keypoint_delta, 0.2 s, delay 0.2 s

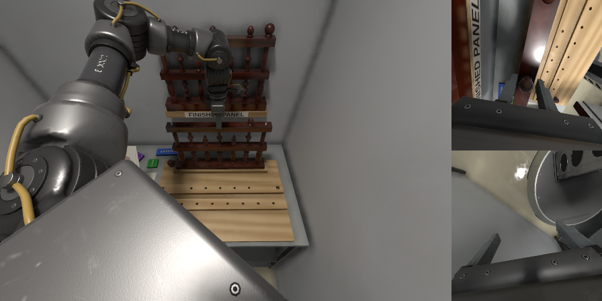R 206 987 -297, -1 100 2, -77 -2 64, 110. L -28 500 573, 0 100 0, 1 0 -100, 37. Base. Head 39 50. Camera 1609, 0 76 64, 100 0 0

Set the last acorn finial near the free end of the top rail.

R500500500 L497451498503501499496501499 B500500500 E500500
